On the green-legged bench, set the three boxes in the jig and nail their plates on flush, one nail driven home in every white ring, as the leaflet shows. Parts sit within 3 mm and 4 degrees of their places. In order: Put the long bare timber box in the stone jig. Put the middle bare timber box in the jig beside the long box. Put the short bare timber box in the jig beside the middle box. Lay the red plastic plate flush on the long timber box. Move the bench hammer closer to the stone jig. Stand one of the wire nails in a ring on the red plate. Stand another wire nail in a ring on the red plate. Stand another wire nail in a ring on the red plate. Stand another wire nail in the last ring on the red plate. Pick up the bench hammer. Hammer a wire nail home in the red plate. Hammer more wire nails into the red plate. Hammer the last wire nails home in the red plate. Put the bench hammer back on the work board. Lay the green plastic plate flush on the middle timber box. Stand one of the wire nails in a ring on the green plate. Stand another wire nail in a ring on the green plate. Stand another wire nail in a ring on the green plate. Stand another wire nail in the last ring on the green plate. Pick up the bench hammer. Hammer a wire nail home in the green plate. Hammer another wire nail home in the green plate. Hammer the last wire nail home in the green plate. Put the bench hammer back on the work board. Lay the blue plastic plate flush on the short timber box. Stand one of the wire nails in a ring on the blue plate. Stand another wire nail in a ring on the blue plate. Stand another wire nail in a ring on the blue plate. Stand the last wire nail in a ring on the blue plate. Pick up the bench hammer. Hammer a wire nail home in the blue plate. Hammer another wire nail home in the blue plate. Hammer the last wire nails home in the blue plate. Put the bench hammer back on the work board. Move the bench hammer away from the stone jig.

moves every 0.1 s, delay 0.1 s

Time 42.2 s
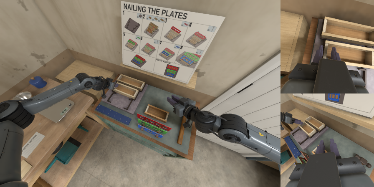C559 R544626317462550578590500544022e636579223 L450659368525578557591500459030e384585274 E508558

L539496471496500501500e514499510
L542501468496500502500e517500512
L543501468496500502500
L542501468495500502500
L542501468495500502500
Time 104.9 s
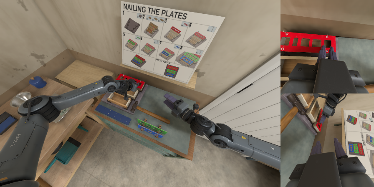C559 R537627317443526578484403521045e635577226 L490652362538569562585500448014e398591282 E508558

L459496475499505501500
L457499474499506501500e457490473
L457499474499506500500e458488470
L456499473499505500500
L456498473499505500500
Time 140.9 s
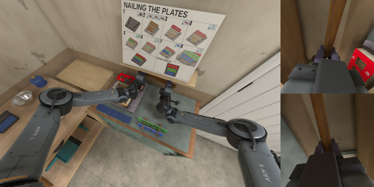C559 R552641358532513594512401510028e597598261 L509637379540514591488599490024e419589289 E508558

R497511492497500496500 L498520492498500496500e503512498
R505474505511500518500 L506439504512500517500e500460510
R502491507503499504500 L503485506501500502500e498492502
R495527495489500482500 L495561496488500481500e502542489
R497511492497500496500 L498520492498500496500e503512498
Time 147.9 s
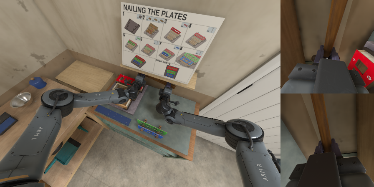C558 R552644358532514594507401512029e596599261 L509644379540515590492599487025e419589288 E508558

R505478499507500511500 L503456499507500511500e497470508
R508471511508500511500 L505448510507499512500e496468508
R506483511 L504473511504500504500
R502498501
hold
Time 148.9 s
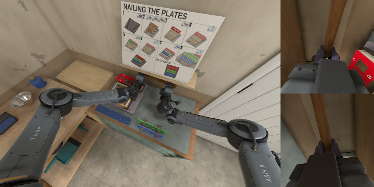C559 R553640358531513594513401509028e598598262 L510636379540515591486599490024e419588290 E508558

hold
R502496504503500505500 L501486504504500504500
R501498505504500506500 L501485504505500505500
R496523495494501491500 L495540495494500490500e505525496
R491542485485501478500 L490585486485500477500e507555488
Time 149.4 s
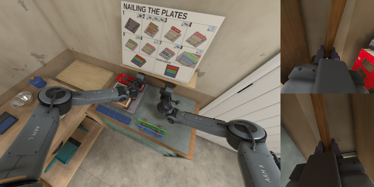C559 R553640359530511595517402506028e597599261 L510634380539513591483598493024e419586290 E508558

R497509495498500497500 L498516494498500497500e501510498
R507464514514500521500 L507428511513499522500e496452511
R504485509503500506500 L504472508504499505500e499485504
R495531490486500480500 L493570491487500479500e504546488
R495521487493500490500 L495543487494501490500e502526494
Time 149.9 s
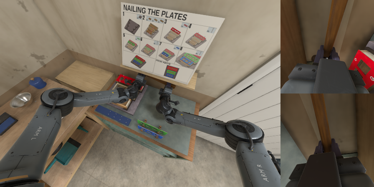C558 R552644358532514594509401512029e596600260 L509642379540515591490599488024e419588289 E508558

R505471506513500519500 L506434504512500518500e497457510
R506476512507500511500 L505455510506500511500e497473508
R497522498490500483500 L496555498489500482500e503538490
R494528487490500485500 L493558487491500485500
R503481500509500515500 L504453498510500514500e498469507
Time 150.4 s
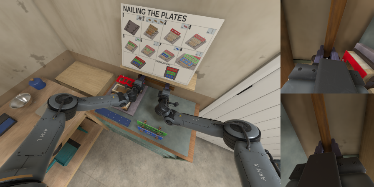C559 R551648356533516593503401515028e594600263 L508650377541516590497599484024e420596288 E508558

R506472512510500515500 L506444510510500515500e497465509
R499512502494500489500 L499533503493500488500e503525494
R494531488488500482500 L493567488489500482500e505543490
R501492496505500508500 L501477493505500508500e500483505
R507468512512500518500 L507436509510500519500e496457511
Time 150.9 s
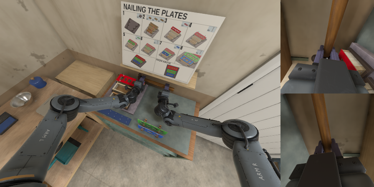C559 R551648356532515593505401515029e594600263 L508649377540515590494599486024e421597288 E508558

R501501506497500495500 L502508506497501494500e500510498
R494533489487500480500 L493571491488500480500e505548488
R497503492501499502500 L499501491502500501500e501499500
R506465511513500520500 L507430507512500521500e495452511
R503491509501500501500 L504489507500500500500e500496502
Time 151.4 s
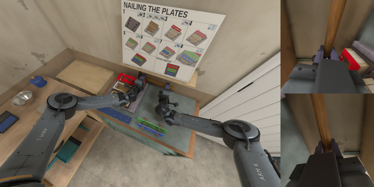C559 R552642358531512594517402507029e597600262 L509636379539514591482598492024e419587291 E508558

R494532492487500480500 L494571492487500479500e505548488
R496514489497500496500 L497523488498501496500e501513497
R505467507513500521500 L507428505513501520500e497452512
R504484510504500506500 L505472510503500505500e499484505
R496528495488500480500 L495565496488500480500e504548488
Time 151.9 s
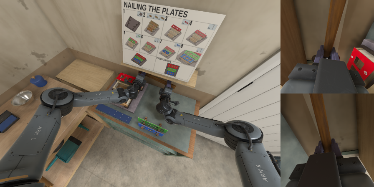C559 R552641359531512594518402506029e596600262 L510633379539513591482598493025e419587290 E508558

R496522485491500487500 L494548485492500487500e502532493
R504478497506500510500 L502460496506500509500e497472508
R509468511508500512500 L507446511507499513500
R507480513 L506468513
L500495502501500500500
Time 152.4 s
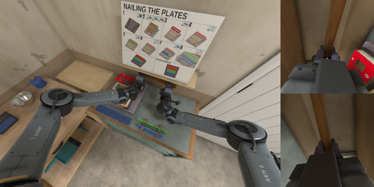C558 R553639359531513594513401509028e598599260 L510636379539514591486599491024e419588289 E508558

hold
hold
hold
hold
hold
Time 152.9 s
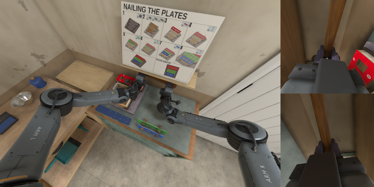C559 R553640358531513594513401509028e598599261 L510636379539514591486599490024e419588290 E508558

hold
hold
R501497504504500506500 L501485505504500505500
R500499504505501507500 L501484504505500506500
R494523494494501491500 L495540495494500491500
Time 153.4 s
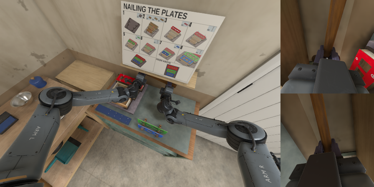C559 R553640359530511595519402505028e597600261 L510633379539513591481598494024e419585290 E508558

R490543485485500478500 L490585486485500478500e506555488
R497510494498500497500 L498516493499500496500e503508499
R506464513514500521500 L508427510514500522500e497452512
R504485509504500506500 L505473509503500506500e498484504
R495531491487500480500 L493569492487500480500e505544489
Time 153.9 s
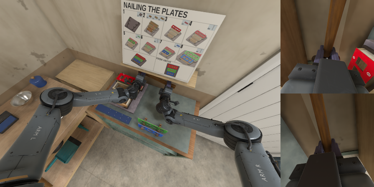C559 R552640359531511594519402505029e596601261 L510633380539513591482598494024e419587290 E508558

R496522485491500487500 L494548485492500487500
R505477499506500510500 L503458498506500509500
R508467512508500512500 L506445511507500513500
L504469512
R501498501 L499495502e502496502
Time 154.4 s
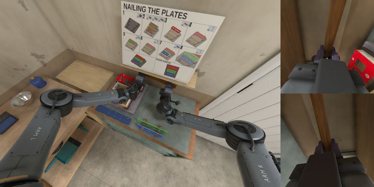C559 R553640358531512594513401509028e597600260 L510636379540514591486599491024e418589289 E508558

hold
hold
hold
hold
hold
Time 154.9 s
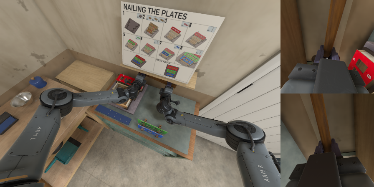C559 R553640358531512594513401509028e597600261 L510636379540514591486599491024e419588290 E508558

hold
hold
R495499503 L494497505
R488499506 L486498508
R476500511 L474498512
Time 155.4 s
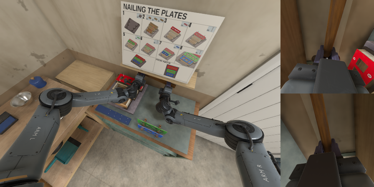C559 R551640359531513594513401509028e596600261 L508636379540514590486599491024e418588290 E508558

R467500516e473506510 L465498517
R461500518 L459498520
R458499519 L457497521e480495495
R458499518 L457498521e483493495
R460499517 L459498520
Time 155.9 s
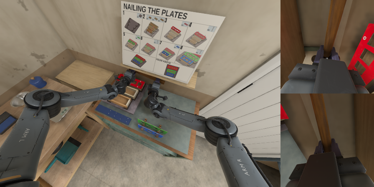C559 R529640368532512594513401509028e576605267 L486636389541514590486599491024e407585287 E508558

R466499515 L464498517
R473500512 L471498514
R482500508 L480499510
R490500505 L488499507
R496500503 L494498504
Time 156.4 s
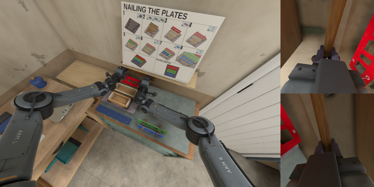C559 R516640374531512594513401509028e562608268 L473636395541514590486599491024e402585285 E508558

hold
hold
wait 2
R501490503502500504500 L500482504503500503500
R501486503503501505500 L500476504503500504500e498485503
R496509495494501492500 L495525497495500491500e503515500
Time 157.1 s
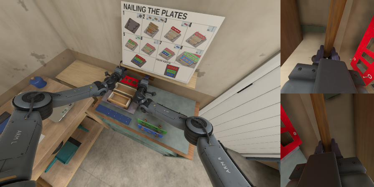C559 R515639375531512594515401508028e561608268 L473634396540514590484598492024e401584285 E508558

R493532488487500481500 L492569488488499480500e508544495
R499508495499500497500 L499513494499499498500e502509500
R506473510512500518500 L507438509511500518500e494462505
R501494508501500503500 L502487507501501502500e499493501
R494528493488500482500 L494563493489500481500e509541495
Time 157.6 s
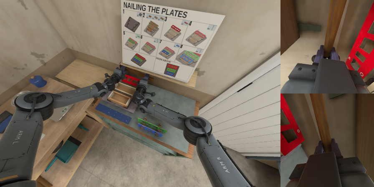C559 R515639374531512594515402508028e560608269 L472634395540514591484598492024e401583285 E508558

R498512491498500496500 L499520491498500496500e502512499
R506473506512500518500 L508437505512500518500e494461506
R502489509503500504500 L503480507502500504500e498488502
R494527496488500482500 L494562495488500481500e508542494
R497516490495500493500 L498530490496500494500e504519499
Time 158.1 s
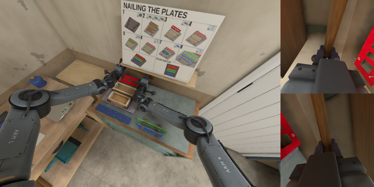C558 R514642375533514593508401512029e558609266 L471641396541515590492599487024e403592283 E508558

R506474504512500519500 L509438503512500519500e495461507
R503482510506500509500 L505465508505500508500e496478503
R494524498489500483500 L495557497489500482500e508539494
R495523489492500488500 L496547488493501488500e505528496
R505479501511500516500 L507448499510501516500e494466506
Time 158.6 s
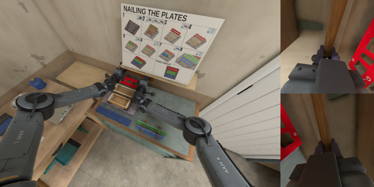C558 R514644374533516593504401515029e558610266 L471645395541516590496599485024e403592283 E508558

R505476512509499513500 L507450510508500513500e495471506
R496514502493500488500 L497538502492500487500e506529497
R493531487489500483500 L494567487489500483500e509542495
R501495494504500507500 L504481493505500507500e499486503
R507468513512500518500 L509434510511500520500e494456508
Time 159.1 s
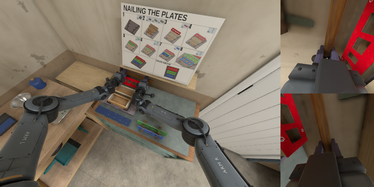C559 R513646372533515593505401514028e558609268 L470647394541515590495599486024e403588285 E508558

R501495509500500499500 L502497508499500498500e501502501
R493534490486500479500 L493575490486500478500e510550493
R497514488497499495500 L498525486497500495500e502513498
R507468508514500521500 L508429506514500521500e493454507
R505480513506500509500 L505462511506500509500e496479504
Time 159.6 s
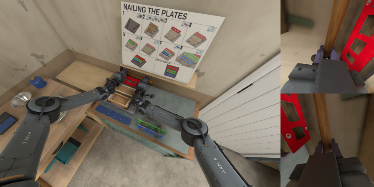C559 R514644373532514594510401511028e559608269 L471642394540515590489599488024e402584286 E508558

R494525497488500482500 L494560497488500481500e508542494
R494529485490500486500 L494558485491500485500e507536496
R504483499508500513500 L505457497509500513500e495473505
R508468515511500517500 L508437511510500518500e492460506
R499503507497500494500 L500514506496501493500e502513498
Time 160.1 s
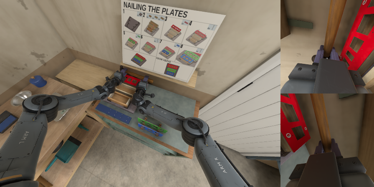C559 R514644373532514594511401510028e559609269 L471641394540515591487599489024e402586286 E508558

R492538486486500479500 L492580487486500478500e511551493
R498511488498500498500 L499514487499500498500e502507501
R507463512514500522500 L508427508513500523500e491450507
R504478514506500509500 L505460513506500509500e496479504
R495525495489500482500 L494559496489500481500e509541495
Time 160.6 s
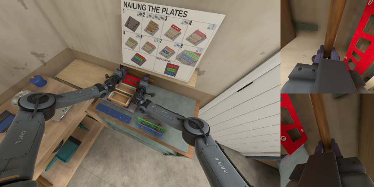C559 R515641374531512594517402507029e559609268 L472635395540514591483598493024e402583286 E508558

R494534482489500483500 L493568482489500483500
R503488497507500511500 L504468496507500510500
R508464517513500520500 L508429513511500521500e492454508
R501495509500500499500 L502494509500501498500e501500501
R492538487485500478500 L491581488486500477500e511553492
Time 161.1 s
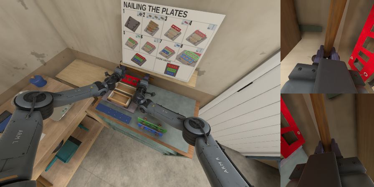C559 R515640375531511594518402506028e559609268 L473633396539514591481598493024e402582285 E508558

R496520485494500492500 L496536484495500492500e503520497
R507467509513500520500 L508429506513500520500e492454507
R506472516509499514500 L506444514509499513500e494467505
R497516500492500487500 L496540501492500486500e506530496
R493539482486500480500 L492579483487500480500e510550494
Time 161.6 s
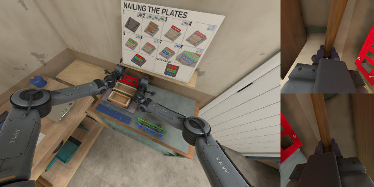C559 R515639376531511594518402505028e559609267 L473632397539513591482598494025e402583285 E508558

R500499492502500504500 L501492491503500504500e498493501
R508460516515500522500 L508424512513500523500e491451508
R503485512504500505500 L504475511503500503500e498488502
R494534490486500479500 L492575491486500478500e510550493
R495531480489500484500 L494564481489500484500e507538495
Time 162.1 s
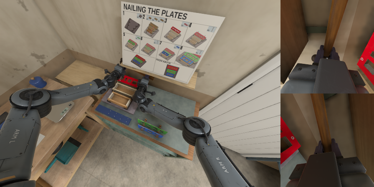C558 R515640376532511594516401507029e559610266 L472635397540513591485598492024e402585284 E508558

R505484496505500508500 L503469496505500507500e494480504
R509466513508500513500 L505449509506500514500e490465505
R507478513505500507500 L504462513505500506500e497482504
Le500498501
hold
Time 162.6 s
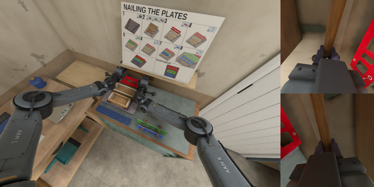C559 R515639375531513594513401509028e561608267 L473636396540514590486599490024e402585284 E508558

hold
hold
hold
R501500500
hold
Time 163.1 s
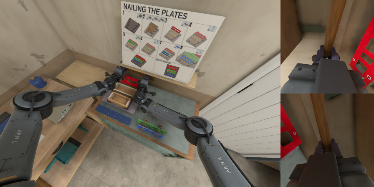C559 R515640374531513594513401509028e561608268 L473636396540515590486599490024e402585285 E508558

hold
R502494506504500506500 L500480505505499505500
R501494507506499508500 L500476504507498508500
R496519496495499492500 L494533495495499492500e504521499
R491544484484500477500 L489590485484499475500e511555492
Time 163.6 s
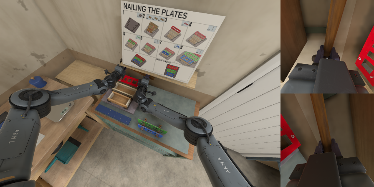C559 R515640376530511595518402505029e560609267 L473632396538513591481598494024e402586285 E508558

R496516492495500493500 L496531491496500492500e504519498
R506465513514500521500 L507428510513500521500e492454507
R505472515509500514500 L506444513508500514500e493466505
R496518497491500486500 L496543498491500486500e506530497
R494538481486500479500 L492581482487500479500e510550494
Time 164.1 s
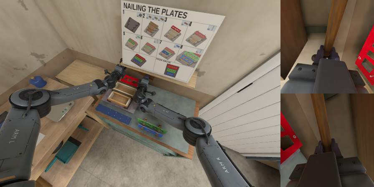C559 R515640376530511595519402506029e560610267 L472632396538513592481598494024e402582285 E508558

R501499493503500504500 L502490492503500504500e498492501
R508460518515500522500 L508423513513500524500e491450507
R503485513503500505500 L503475512503500503500e499489503
R494535489486500478500 L492577490486500477500e510551493
R495529482491500487500 L495555482491500487500e505533496
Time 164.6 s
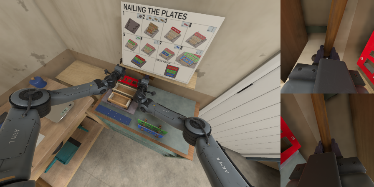C558 R514644375531513594510401511029e558611265 L471641396539515591490599489025e404593283 E508558

R505476504510500516500 L506445501511500516500e494465506
R507464519511499517500 L508432515511500518500
R499504506496500493500 L499517506496500492500
R493541483485500477500 L491586484485500476500e510554492
R497512486498500497500 L498518486498500497500e501507499
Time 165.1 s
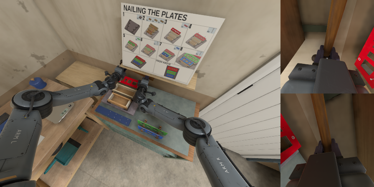C558 R514646374531515594505401514029e557611265 L471646395539516591494599486024e404595282 E508558

R507461513515500523500e509490504 L508423510513500524500e491448509
R505472518508500512500e507493504 L506448516508500511500e497471504
R496522497490500485500e496503499 L495551498490500483500e507535495
R493542479486500479500 L492584479486501479500e508551492
R501498492503500504500 L502490491503501504500e498493502
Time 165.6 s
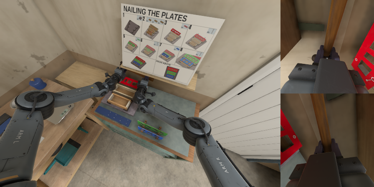C558 R514645375531514594508401512029e559610266 L471644396539515591492599487024e403590283 E508558

R508459518514500522500 L509424513512500523500e491450508
R504485513503500505500 L504475511503500503500e498487502
R493535489486500478500 L492577490486500477500e510550492
R494529482491500487500 L494556482492500487500e506534496
R504477503510500516500 L506447501511500515500e494466505
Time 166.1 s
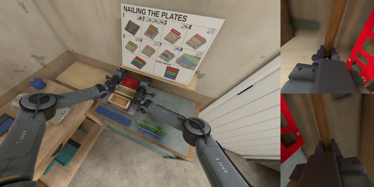C558 R514648374532516594503401516029e558610266 L471649394540516590496599484024e404593283 E508558

R508466517511500517500 L508437513509500517500
R499505504496500492500 L499518505496500492500
R494537484486500478500 L491579485486500478500e509551493
R500509486497500495500 L498518486497500495500e501507499
R508469507508500513500 L505450506506500514500e492463506
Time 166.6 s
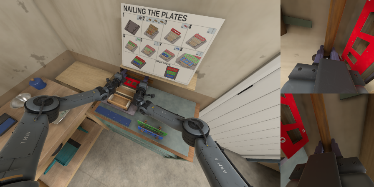C559 R513649373532516593501401517029e558610267 L471650393541514590500599484025e404594283 E508558

R509469515507500511500 L507447515506500510500
R504486509 L502478509
hold
hold
L499497502
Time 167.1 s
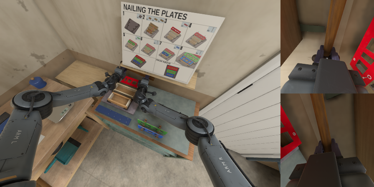C559 R515640375530513595513401509028e562608268 L472637395539515591486598490024e402584285 E508558

hold
L499497503501500500500
L499499500
hold
hold
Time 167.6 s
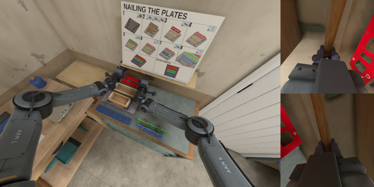C559 R515640375530513595513401509028e561608268 L472636395539515591486599490024e402584285 E508558

R502494505504500506500 L501481505505500505500
R501495505506500509500 L501476505507500508500
R495520495495501493500 L495532496496500492500e504520498
R489546483484501476500 L488592485484500475500e511557492
R495519490494500491500 L495538490494500490500e504523497
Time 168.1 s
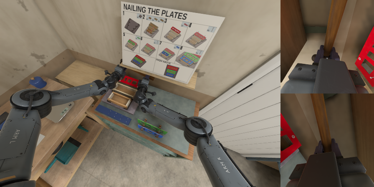C559 R514646374531514594508401513029e558611266 L471644395540515591492599487024e404594283 E508558

R506468511513500519500 L507432509512500519500e492458507
R506473514509500514500 L506445512509499514500e494468505
R496517498492500488500 L496539498492500487500e505527496
R493537483487500481500 L492577484487500481500e509546493
R500498493503500504500 L502491493503500504500e499493502
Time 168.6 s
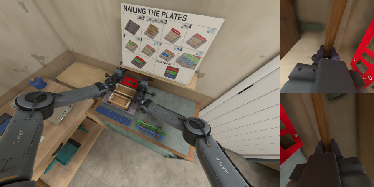C558 R514645375531514594508401513029e558610266 L471644395539515591492599487024e403590283 E508558

R508461515514500520500 L509426512512500522500e492450508
R504485512503500505500 L504475510503500503500e498487502
R494533491486500480500 L492573491486500478500e509549493
R495527483491500487500 L494553483492500487500e505533496
R505476503511500516500 L506446501511500515500e494467506
